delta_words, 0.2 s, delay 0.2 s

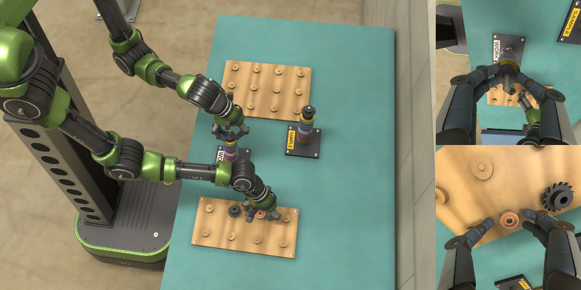R 49 1578 612, -3 100 2, -87 -4 49, 49, tips 0 -34 146, 12 33 146, -12 31 146. L -42 1417 817, 0 100 -1, 99 0 -15, 25, tips 0 21 144, 12 -22 146, -12 -20 146. Base. Camera 1604, -5 87 48, 100 6 0

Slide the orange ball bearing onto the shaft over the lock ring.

R down 3 away 1 tipaway 0 close 9t500506499i500495500m500497500 L away 4 cw 1 close 15t500466481i500529487m500528487 B500500500
